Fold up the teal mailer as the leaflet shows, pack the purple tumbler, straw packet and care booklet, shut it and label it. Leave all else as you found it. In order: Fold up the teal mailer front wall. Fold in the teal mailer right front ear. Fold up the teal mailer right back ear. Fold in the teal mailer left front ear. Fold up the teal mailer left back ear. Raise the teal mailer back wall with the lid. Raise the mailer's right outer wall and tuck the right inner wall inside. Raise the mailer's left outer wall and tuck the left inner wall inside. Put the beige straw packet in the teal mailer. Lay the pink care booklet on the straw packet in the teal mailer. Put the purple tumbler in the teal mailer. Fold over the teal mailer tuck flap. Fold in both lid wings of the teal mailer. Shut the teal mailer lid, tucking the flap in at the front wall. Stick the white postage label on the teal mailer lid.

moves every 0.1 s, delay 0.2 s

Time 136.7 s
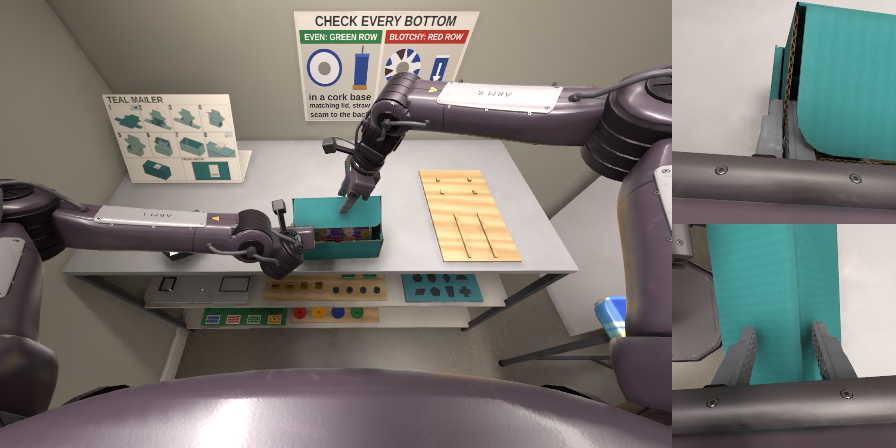C555 R507626351466594499495500600047e585538303 L476644345497564577600498506002e404565289 E500554

hold
L501501499e497508495
Le490520486
Le487525481
Le488526479
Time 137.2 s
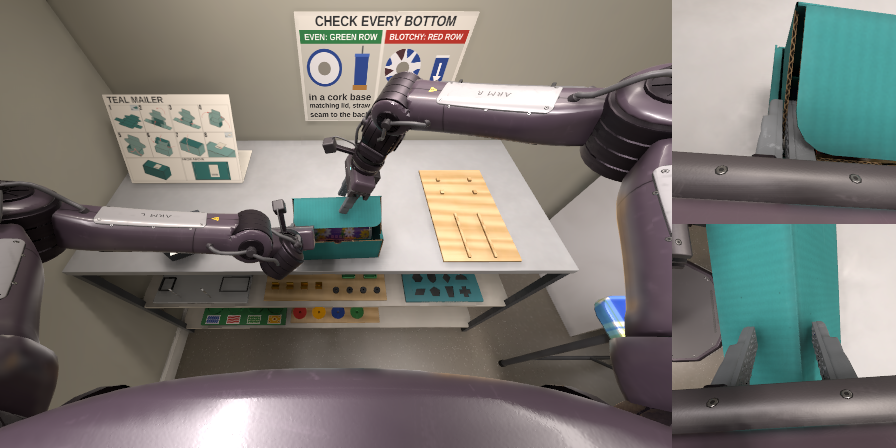C555 R508626351466594499495500600047e585539303 L477644345496564577600498507002e403566289 E500554

Le490526478
Le492525479
Le495525479
Le497526479
Le499526479
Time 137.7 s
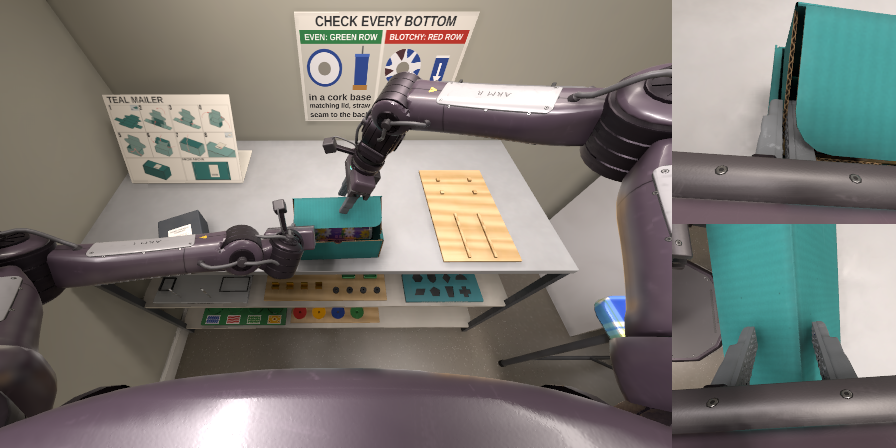C555 R508626351466594499495500600047e585539303 L477644345496564577600498507002e398579278 E500554

Le501527478
Le504527478
L501501498e506527478
Le509528478
Le511529477
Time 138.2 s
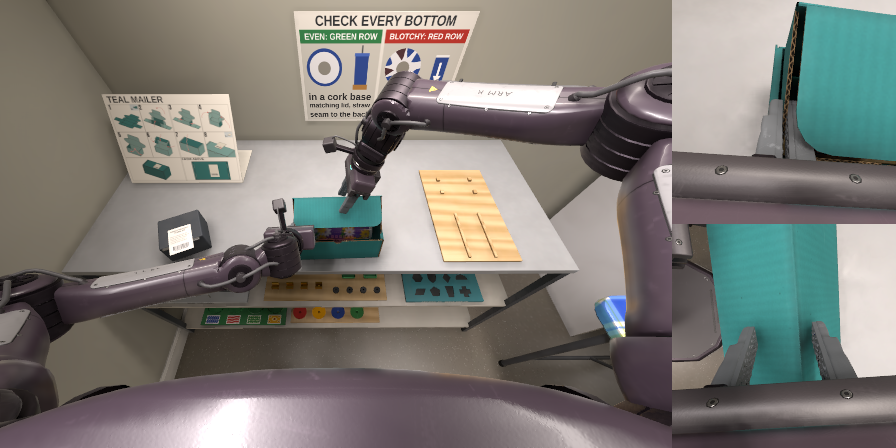C555 R508626351466594499495500600047e585538303 L477644345497564577600498506002e397591268 E500554

Le514529476
Le517530475
Le521530473
Le524530472
Le528529470
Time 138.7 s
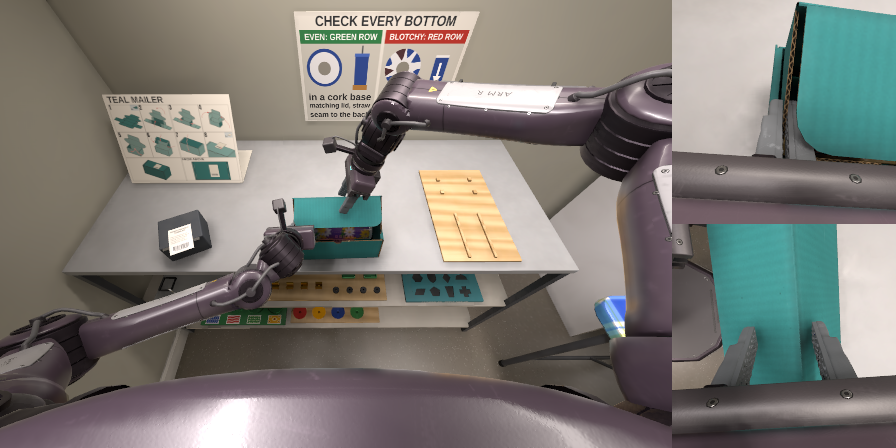C555 R508626351466594499495500600047e585538303 L477644346497564577600498506002e403604257 E500554

Le524522476
L500501498
hold
hold
hold
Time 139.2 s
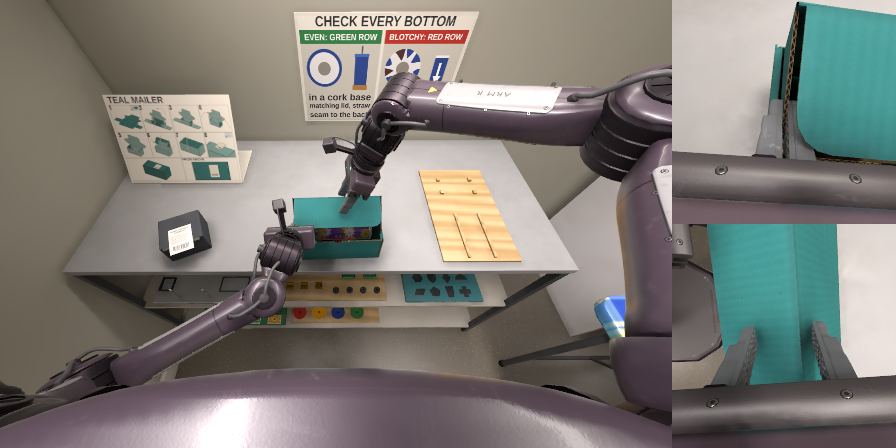C555 R508626351466594499495500600047e584539303 L476644346497564577600497506002e413615247 E500554

L501501498500500500518
hold
hold
hold
L500499499
hold
